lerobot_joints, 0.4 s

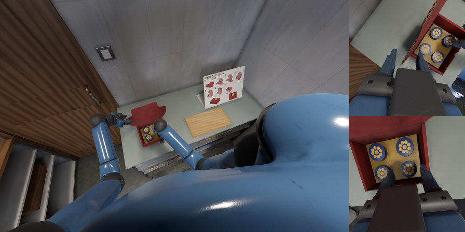R joints -25 1 101 -8 -81 22, 495 -54 113, 39 2 -92, 6 -100 0, 63. L joints 3 15 94 29 -86 -63, 602 133 198, 37 -47 -80, -87 -47 -13, 49. Torso joints 785. Base. Camera 95 -25 897, 50 -19 -84, -35 -94 0
{"right_j1.pos": -25.3, "right_j2.pos": 1.4, "right_j3.pos": 100.9, "right_j4.pos": -8.4, "right_j5.pos": -80.9, "right_j6.pos": 21.8, "right_grip.pos": 67, "left_j1.pos": 2.9, "left_j2.pos": 14.8, "left_j3.pos": 94.5, "left_j4.pos": 29.2, "left_j5.pos": -86.5, "left_j6.pos": -62.8, "left_grip.pos": 52, "t1.pos": 784.7, "forward.pos": 0.0, "left.pos": 0.0, "turn_left.pos": 0.0}

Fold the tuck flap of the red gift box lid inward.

{"right_j1.pos": -27.6, "right_j2.pos": 5.0, "right_j3.pos": 110.6, "right_j4.pos": -11.5, "right_j5.pos": -88.7, "right_j6.pos": 21.8, "right_grip.pos": 0, "left_j1.pos": 2.7, "left_j2.pos": 14.4, "left_j3.pos": 93.0, "left_j4.pos": 29.4, "left_j5.pos": -85.3, "left_j6.pos": -63.1, "left_grip.pos": 1, "t1.pos": 784.7, "forward.pos": 0.0, "left.pos": 0.1, "turn_left.pos": 0.0}
